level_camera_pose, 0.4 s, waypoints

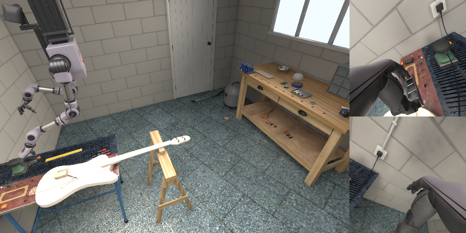R -1375 825 1331, -3 100 8, -100 -3 -9, 96, tips 15 -12 123, 26 105 124, 5 106 125, -16 106 122, -40 102 103. L -1179 999 922, 0 100 0, 79 0 62, 62, tips 13 -10 124, 24 -84 126, 5 -89 126, -14 -79 122, -35 -80 109. Base. Camera 1953, -4 59 81, 100 7 0
R156706583497600508400497491096t500500500i500500500m500500500r500500500l500500500 L205750481500600500579500562062t500500500i500500500m500500500r500500500l500500500 B500500500

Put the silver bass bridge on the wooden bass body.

R156717583 L205760481500600499579501562047t505463491i498522497m500513498
